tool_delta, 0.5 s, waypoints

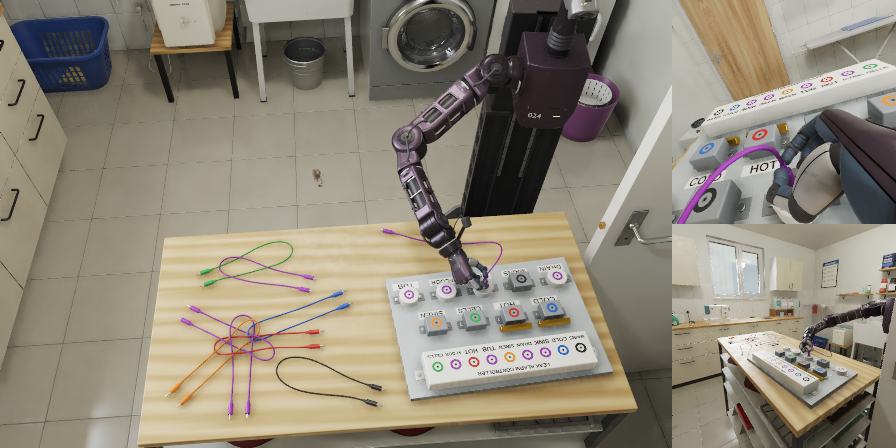R 359 1362 853, 84 51 -15, -19 2 -98, 0, tips 15 29 89, 16 47 90, 6 37 56, -8 34 50, -18 34 45. Base. Camera 1427, -2 79 61, 100 3 0

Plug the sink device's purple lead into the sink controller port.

R496500460500500500513t500493501i498511502m500500506r500500505l501499505 B500500500
